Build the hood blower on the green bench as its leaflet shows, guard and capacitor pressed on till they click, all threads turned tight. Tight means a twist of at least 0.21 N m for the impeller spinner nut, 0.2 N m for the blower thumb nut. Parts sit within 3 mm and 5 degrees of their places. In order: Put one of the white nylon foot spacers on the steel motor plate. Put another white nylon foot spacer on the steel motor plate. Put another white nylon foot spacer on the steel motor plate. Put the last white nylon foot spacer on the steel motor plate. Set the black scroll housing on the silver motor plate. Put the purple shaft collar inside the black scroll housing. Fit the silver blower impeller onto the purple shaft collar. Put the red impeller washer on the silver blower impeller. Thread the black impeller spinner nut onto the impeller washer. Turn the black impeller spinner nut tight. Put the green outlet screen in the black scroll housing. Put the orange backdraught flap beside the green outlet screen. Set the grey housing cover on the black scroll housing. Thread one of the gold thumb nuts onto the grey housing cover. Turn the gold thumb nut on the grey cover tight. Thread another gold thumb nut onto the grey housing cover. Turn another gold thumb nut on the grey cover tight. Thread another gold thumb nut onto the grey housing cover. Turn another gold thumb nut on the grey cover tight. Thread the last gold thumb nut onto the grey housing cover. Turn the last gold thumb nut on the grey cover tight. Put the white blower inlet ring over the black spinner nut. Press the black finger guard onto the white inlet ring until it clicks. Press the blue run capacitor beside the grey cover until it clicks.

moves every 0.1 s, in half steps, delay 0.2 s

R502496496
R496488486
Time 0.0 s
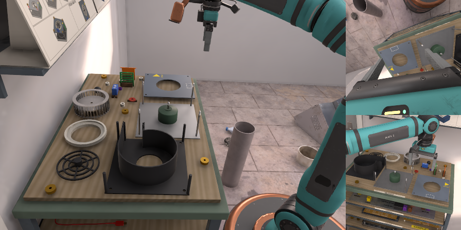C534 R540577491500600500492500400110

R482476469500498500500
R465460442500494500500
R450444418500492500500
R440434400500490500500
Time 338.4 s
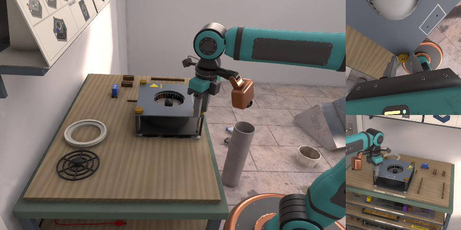C534 R532609421500600500560500580034

hold
hold
hold
R502498499501500502493
R502498499501500502504
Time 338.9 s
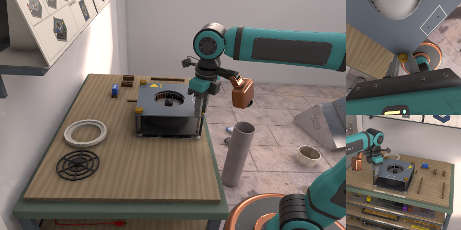C534 R532609421500600500559500581024

hold
hold
hold
hold
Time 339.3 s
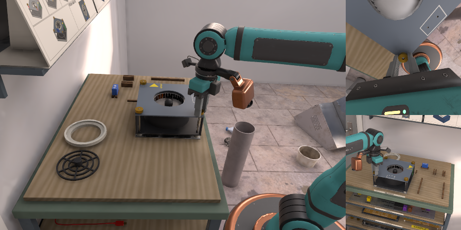C534 R532609421500600500559500581023

R502498499500546500500
R502498499500590500500
R502498499500624500500
R503498501500630500500
R503498501500630500500
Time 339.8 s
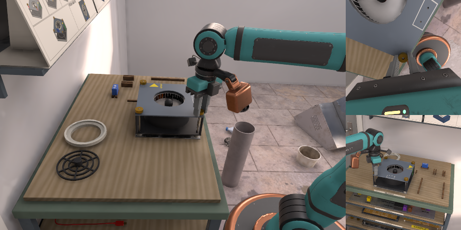C534 R532609421500600500587500549023

R503498501500630500500
R503498501500632500500
R503498501500632500500
R504498500500632500500
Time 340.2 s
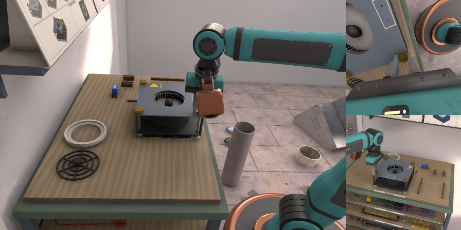C534 R532609421500600500598500481023

R504498500500630500500
R504498500500632500500
R504498500500632500500
R504498500500632500500
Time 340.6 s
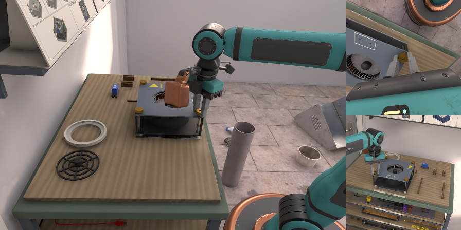C534 R532609421500600500554500416023

R506498498500630500500
R506498498500630500500
R506498498500632500500
R506498498500632500500
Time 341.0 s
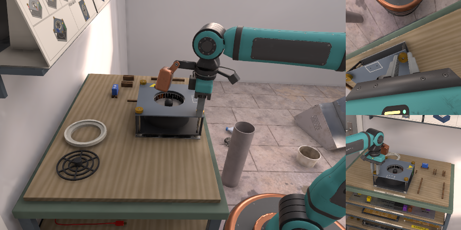C534 R532609421500600500477500403023

R505498497500632500500
R505498497499632498500
R505498497499632498500
R505498497499632498500
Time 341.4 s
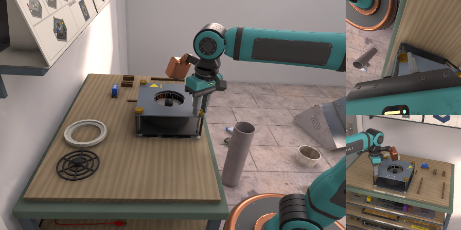C534 R532609422499600500414499450023

R504498495499630498500
R504498495499630498500
R502498496498630501500
R502498496498632501500
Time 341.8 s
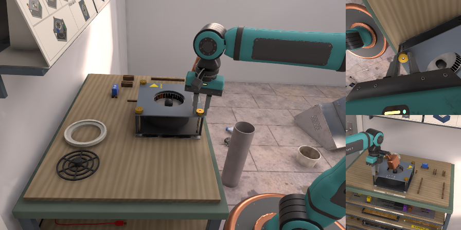C534 R532610422500600501404500528023

R502498496498632501500
R502498496498632501500
R501500497498624501500
R501498497498586501500
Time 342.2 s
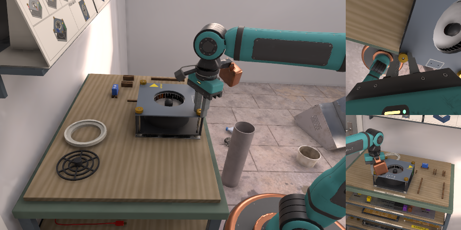C534 R532610421500600501454499589023

R501498497500544500511
hold
hold
hold
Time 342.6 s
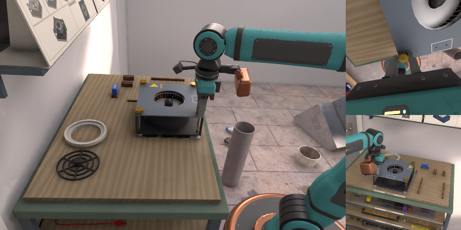C534 R532610421500600501501499600034

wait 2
R503498501498454501500
R503498501500410500500
R503498501500376500500
R502498499500370500500
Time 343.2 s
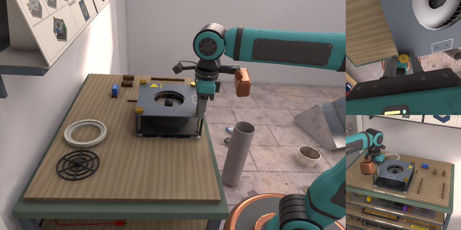C534 R532610421500600500495500600034

R502498499500368500500
R502498499500368500500
R502498499500368500500
R502498499500370500500
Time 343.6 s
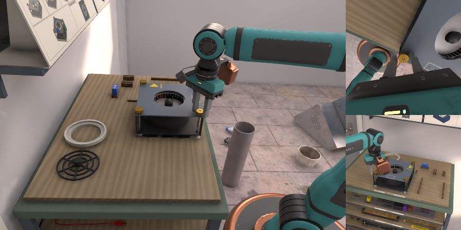C534 R532610421500600500427500568034

R502500499501370502500
R503498501501368502500
R503498501501368502500
R503498501500368500500
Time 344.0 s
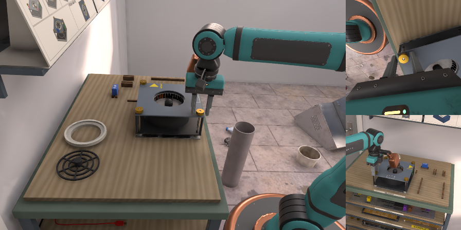C534 R532610421501600500400501494034

R502498499500370500500
R502498499500370500500
R502498499498368501500
R503498501498368501500
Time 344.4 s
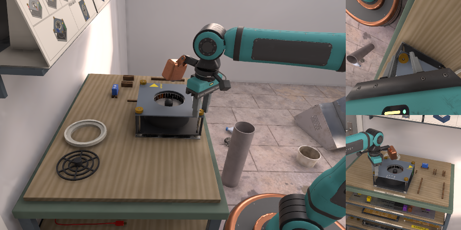C534 R532610421500600500436501423034

R503498501500368500500
R503498501500370500500
R502498499500370500500
R502498499500370500500
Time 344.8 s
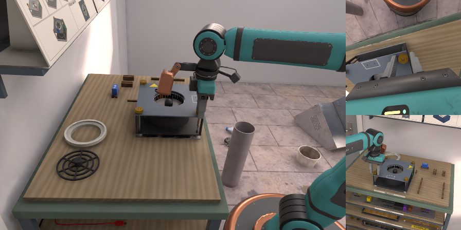C534 R532610421500600500511500401034

R502498499500368500500
R502498499499368498500
R503498501499368498500
R501498502499368498500
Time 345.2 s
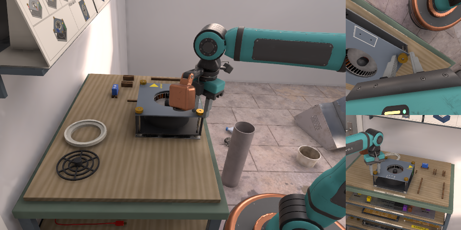C534 R532610421500600501579501439034

R501498502500368500500
R502498499500370500500
R502498499500370500500
R502498499500376500500
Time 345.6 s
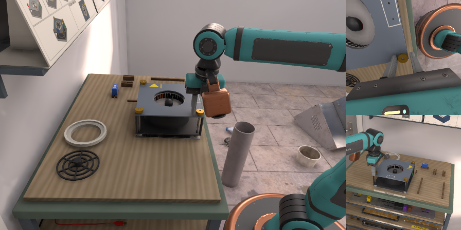C534 R532610421500600500599500516034

R502498499500414500500
R502498499500456500500
hold
R503498501502498499485
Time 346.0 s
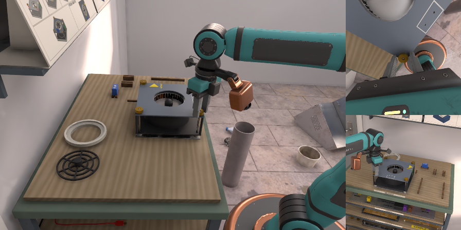C534 R532610421500600500563500578034

hold
hold
hold
hold
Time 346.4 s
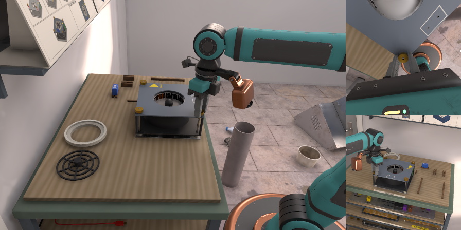C534 R532610421500600500559500581025

R502498499500500500493
hold
R502498499500500500504
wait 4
R502498499500546500500
R502498499500590500500
R502498499500624500500
R503498501500630500500
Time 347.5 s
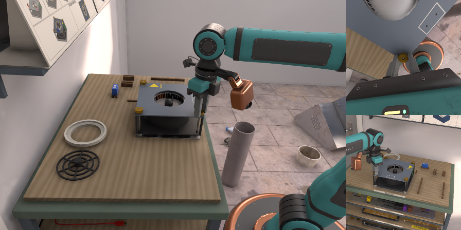C534 R532610421500600500569500572024

R503498501500632500500
R503498501500632500500
R503498501500630500500
R503498501501630502500
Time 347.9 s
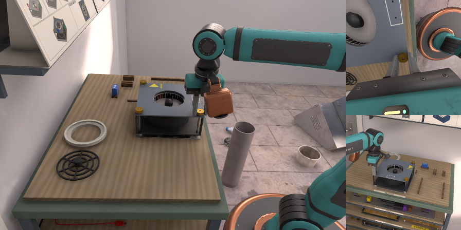C534 R532610421500600500600500501024

R503498501500632500500
R504498500500632500500
R504498500500632500500
R504498500500630500500
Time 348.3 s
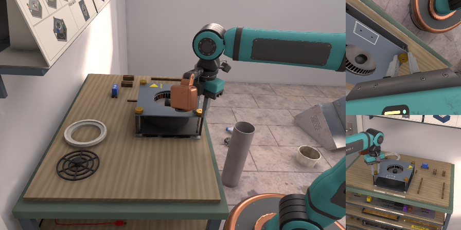C534 R532610421500600500570500428024

R504498500500632500500
R504498500500632500500
R503500498502632499500
R503500498502630499504
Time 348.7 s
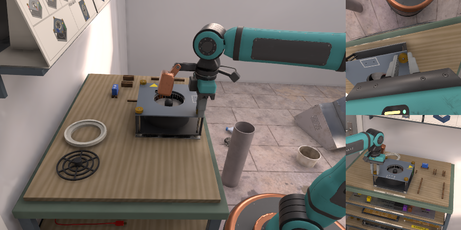C534 R532610421500600499497499400023

R503500498502630499500
R503500498500632500500
R503500498500632500500
R503500498500632500500
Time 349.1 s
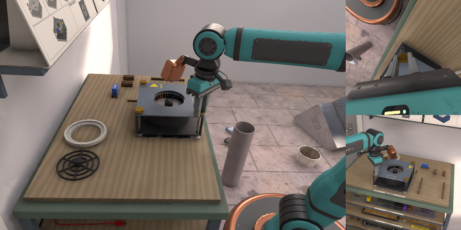C534 R532610421500600500426500433023

R503500498500630500500
R503500498499632498500
R503500498499632498500
R503500498499632498500
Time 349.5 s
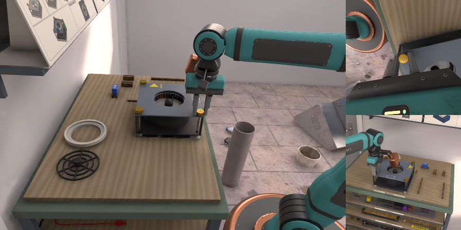C534 R532610421499600500400499508023

R503500498500630500500
R503500498500630500500
R503500498500632500500
R503500498500624500500
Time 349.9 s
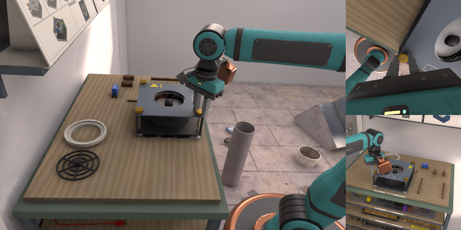C534 R532610421500600500437499577023

R503500498498586501500
R503500498498544501511
hold
hold
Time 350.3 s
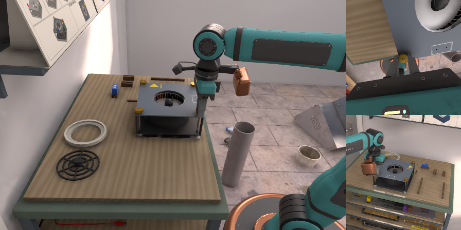C534 R532610421500600500498500600024

hold
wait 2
R502498499500454500500
R502498499500410500500
R503498501500376500500
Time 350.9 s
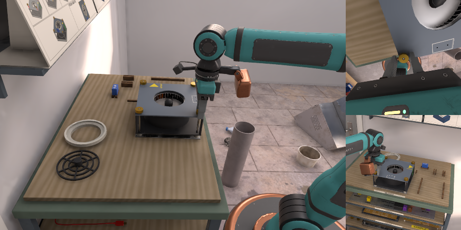C534 R532610421500600500500500600034

R503498501500370500500
R503498501502368499500
R502498499501368502500
R502498499501368502500
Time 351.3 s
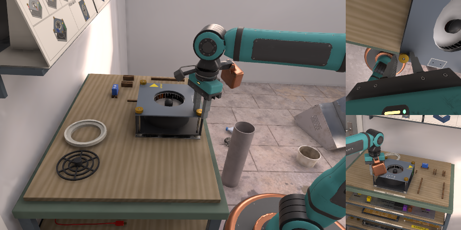C534 R532610421500600499442500581034

R502498499501370502500
R502498499500370500500
R502498499500370500500
R503498501500368500500
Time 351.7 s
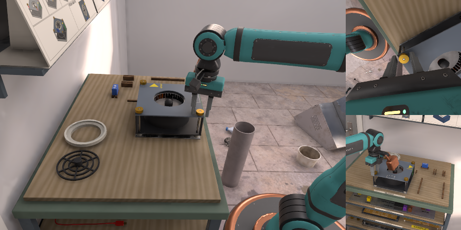C534 R532610421500600500401500514034

R503498501501368502500
R503498501500368500500
R502498499500368500500
R500498500500370500500
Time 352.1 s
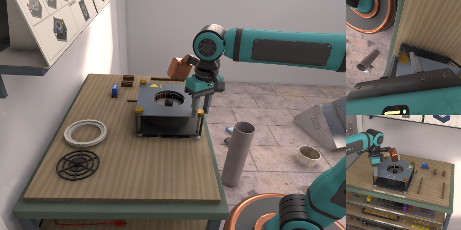C534 R532610421500600500422500438034

R500498500498370501500
R503496501498370501500
R503498501498368501500
R503498501500368500500
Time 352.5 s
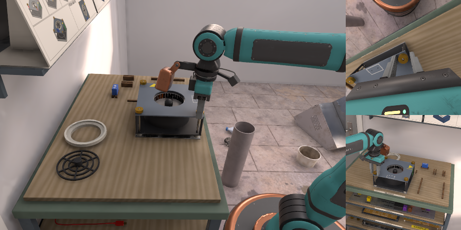C534 R532610421500600501490501400034

R502498499500368500500
R502498499500368500500
R502498499500368500500
R502498499500370500500
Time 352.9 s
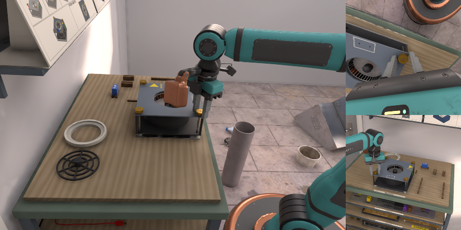C534 R532610421500600500565500424034

R502498499499370498500
R503498501499370498500
R503498501500368500500
R503498501500368500500
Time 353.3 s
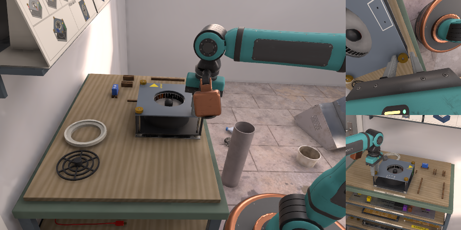C534 R532610421500600500600500495034

R502498499502376499500
R500498500502414499500
hold
R502498499500488500500
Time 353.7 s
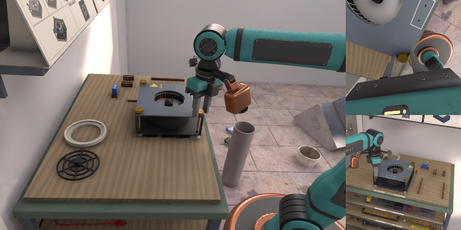C534 R532610421500600500573500568034

R502498499500498500485
hold
hold
hold
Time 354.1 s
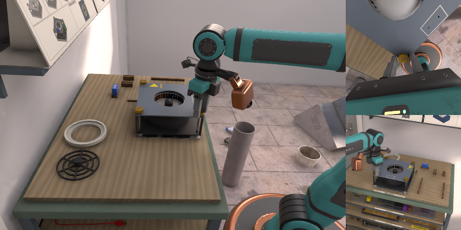C534 R532610421500600500559500581034

hold
hold
hold
hold
hold
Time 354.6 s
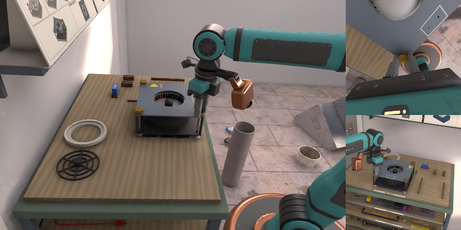C534 R532610421500600500559500581024

R502498499500500500493
R502498499500500500504
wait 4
R502498499500540500500
R502498499500580500500
R502498499500610500500
R502498499500616500500
R503498501501616502500
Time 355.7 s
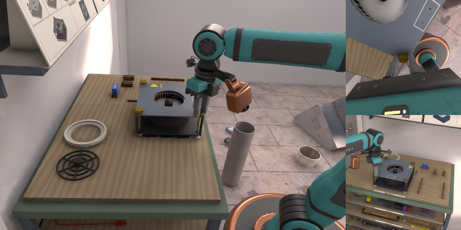C534 R532610421500600500580500560024

R503498501501612502500
R503498501501590502500
R503498501498566501500
R504498500498546501500
